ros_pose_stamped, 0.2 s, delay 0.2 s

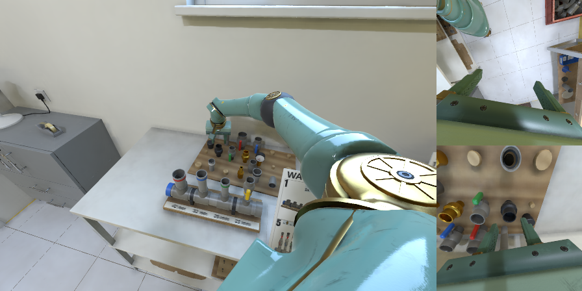R 568 -542 113, 15 -19 -97, 77 64 -1, 48. L 213 580 529, 0 0 -100, 0 100 0, 110. Base. Head -46 40. Camera 107 -61 642, 53 -55 -64, -72 -70 0
right_pose: {position: {x: 0.5676, y: -0.5415, z: 0.1134}, orientation: {x: 0.421, y: 0.899, z: -0.057, w: 0.109}}
right_gripper: {position: 0.0481}
left_pose: {position: {x: 0.2127, y: 0.5798, z: 0.5291}, orientation: {x: 0.000, y: -1.000, z: 0.000, w: 0.002}}
left_gripper: {position: 0.1100}
base: {forward: 0.0000, left: 0.0000, turn_left: 0.000}
head: {pan: -0.800, tilt: 0.698}

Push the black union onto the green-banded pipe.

right_pose: {position: {x: 0.5701, y: -0.5425, z: 0.1126}, orientation: {x: 0.420, y: 0.898, z: -0.058, w: 0.115}}
left_pose: {position: {x: 0.2123, y: 0.5800, z: 0.5290}, orientation: {x: 0.000, y: -1.000, z: 0.000, w: 0.002}}
